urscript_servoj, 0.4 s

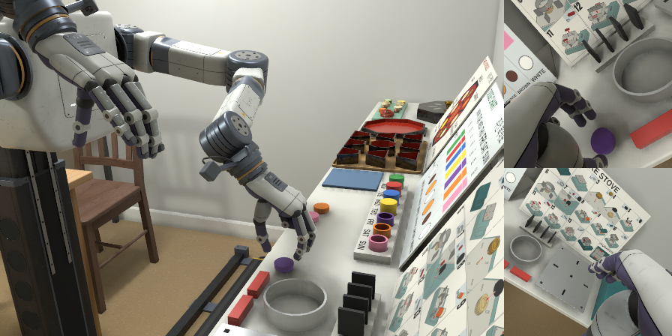R joints 86 80 -59 126 -101 86 -136, 460 -334 301, 0 0 -100, 100 0 0, 96, tips 15 -12 123, 21 106 124, 4 106 125, -13 107 122, -28 104 102. L joints 79 3 -98 79 43 -74 87, 594 -95 44, 0 1 -100, -100 0 0, 44, tips 15 -17 124, 24 -77 125, 6 -76 125, -10 -41 66, -21 -39 59. Torso joints 687. Base. Camera 848 -796 459, -38 87 -33, 92 38 -5
servoj([1.4924, 1.3946, -1.0248, 2.1947, -1.7647, 1.5019, -2.3691]) # right
rq_move(0) # right
set_thumb([0.015, -0.012, 0.123]) # right
set_index([0.021, 0.106, 0.124]) # right
set_middle([0.004, 0.106, 0.125]) # right
set_ring([-0.013, 0.107, 0.122]) # right
set_little([-0.028, 0.104, 0.102]) # right
servoj([1.3841, 0.0502, -1.7166, 1.3805, 0.7536, -1.2998, 1.5113]) # left
rq_move(138) # left
set_thumb([0.015, -0.017, 0.124]) # left
set_index([0.024, -0.077, 0.125]) # left
set_middle([0.006, -0.076, 0.125]) # left
set_ring([-0.010, -0.041, 0.066]) # left
set_little([-0.021, -0.039, 0.059]) # left
set_torso([0.687])
set_base([0.000, 0.000, 0.0000])

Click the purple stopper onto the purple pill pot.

servoj([1.3748, 0.0488, -1.7198, 1.3772, 0.7450, -1.2937, 1.5156]) # left
rq_move(140) # left
set_thumb([0.015, -0.018, 0.124]) # left
set_middle([0.006, -0.077, 0.125]) # left
set_little([-0.021, -0.039, 0.058]) # left
set_base([0.000, 0.000, -0.0003])
